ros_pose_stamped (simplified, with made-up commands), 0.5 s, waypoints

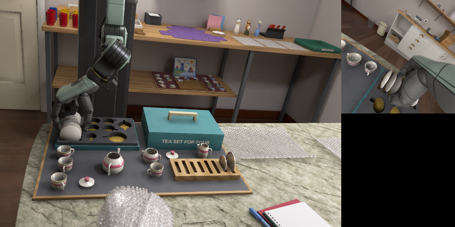R 534 -190 56, 3 0 -100, -12 -99 0, 37, tips 20 18 149, 20 93 150, 8 54 76, -14 52 67. Base. Camera 1435 -238 557, -84 34 -43, 31 94 14
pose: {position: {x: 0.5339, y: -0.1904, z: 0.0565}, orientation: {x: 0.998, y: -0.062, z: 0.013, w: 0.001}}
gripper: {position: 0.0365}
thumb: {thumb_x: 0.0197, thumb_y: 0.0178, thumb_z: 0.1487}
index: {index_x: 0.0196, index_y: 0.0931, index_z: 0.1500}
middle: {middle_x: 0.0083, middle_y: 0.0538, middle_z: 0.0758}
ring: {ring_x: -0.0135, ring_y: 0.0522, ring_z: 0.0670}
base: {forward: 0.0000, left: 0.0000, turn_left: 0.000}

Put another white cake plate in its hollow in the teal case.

pose: {position: {x: 0.5339, y: -0.1904, z: 0.0553}, orientation: {x: 0.998, y: -0.062, z: 0.012, w: 0.000}}
gripper: {position: 0.0400}
thumb: {thumb_x: 0.0195, thumb_y: 0.0152, thumb_z: 0.1488}
index: {index_x: 0.0193, index_y: 0.0955, index_z: 0.1501}
middle: {middle_x: 0.0083, middle_y: 0.0534, middle_z: 0.0760}
ring: {ring_x: -0.0135, ring_y: 0.0522, ring_z: 0.0669}
base: {forward: 0.0001, left: 0.0000, turn_left: 0.000}
